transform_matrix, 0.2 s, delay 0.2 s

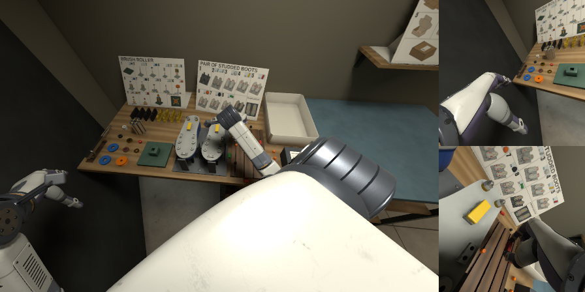R 424 -437 114, -25 -25 -94, 71 -71 0, 11, tips 15 29 124, 16 64 125, 7 45 63, -10 42 56, -22 42 51. L 497 198 253, 18 -9 -98, -98 -8 -18, 96, tips 15 12 123, 21 -106 124, 4 -106 125, -13 -107 122, -28 -104 102. Base. Head -40 54. Camera 106 -46 672, 45 -37 -81, -64 -77 0
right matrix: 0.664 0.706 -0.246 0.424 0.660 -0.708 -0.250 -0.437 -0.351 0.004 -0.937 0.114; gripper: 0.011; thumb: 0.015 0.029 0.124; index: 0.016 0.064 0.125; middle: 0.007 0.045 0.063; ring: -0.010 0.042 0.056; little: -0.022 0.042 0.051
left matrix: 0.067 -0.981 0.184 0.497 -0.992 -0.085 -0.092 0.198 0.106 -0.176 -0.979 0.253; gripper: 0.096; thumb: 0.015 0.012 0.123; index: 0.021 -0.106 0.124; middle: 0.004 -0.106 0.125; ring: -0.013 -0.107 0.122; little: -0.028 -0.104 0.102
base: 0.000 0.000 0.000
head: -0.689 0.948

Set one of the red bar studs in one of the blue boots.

right matrix: 0.660 0.706 -0.259 0.489 0.656 -0.709 -0.260 -0.339 -0.367 0.001 -0.930 0.165; gripper: 0.000; thumb: 0.016 0.042 0.120; index: 0.017 0.052 0.121; ring: -0.010 0.042 0.057; little: -0.022 0.042 0.050
left matrix: 0.066 -0.981 0.184 0.497 -0.992 -0.085 -0.093 0.197 0.107 -0.176 -0.979 0.253
